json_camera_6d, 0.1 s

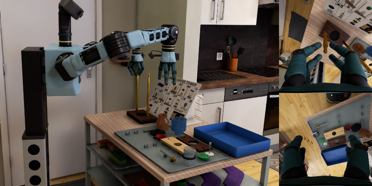R 128 -63 1556, -3 97 23, -17 -23 96, 112, tips 19 -66 131, 19 66 131, -19 66 131, -19 -66 131. L -24 -131 2232, -2 97 24, 83 15 -54, 19, tips 19 17 131, 19 -18 131, -19 -17 131, -19 17 131. Base. Camera 1509, 3 -97 -23
{"right": {"position": [0.128, -0.063, 1.556], "rotation": [-0.984, 0.015, -0.175, -0.174, -0.231, 0.957], "gripper": 0.112, "thumb": [0.019, -0.066, 0.131], "index": [0.019, 0.066, 0.131], "middle": [-0.019, 0.066, 0.131], "ring": [-0.019, -0.066, 0.131]}, "left": {"position": [-0.024, -0.131, 2.232], "rotation": [0.557, -0.183, 0.810, 0.830, 0.151, -0.537], "gripper": 0.019, "thumb": [0.019, 0.017, 0.131], "index": [0.019, -0.018, 0.131], "middle": [-0.019, -0.017, 0.131], "ring": [-0.019, 0.017, 0.131]}, "base": [0.000, 0.000, 0.000]}

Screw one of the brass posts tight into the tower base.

{"right": {"position": [0.128, -0.063, 1.556], "rotation": [-0.984, 0.015, -0.175, -0.174, -0.233, 0.957], "gripper": 0.112, "thumb": [0.019, -0.066, 0.131], "index": [0.019, 0.066, 0.131], "middle": [-0.019, 0.066, 0.131], "ring": [-0.019, -0.066, 0.131]}, "left": {"position": [-0.018, -0.130, 2.229], "rotation": [0.234, -0.222, 0.947, 0.972, 0.080, -0.221], "gripper": 0.018, "thumb": [0.019, 0.017, 0.131], "index": [0.019, -0.017, 0.131], "middle": [-0.019, -0.017, 0.131], "ring": [-0.019, 0.017, 0.131]}, "base": [0.000, 0.000, 0.000]}
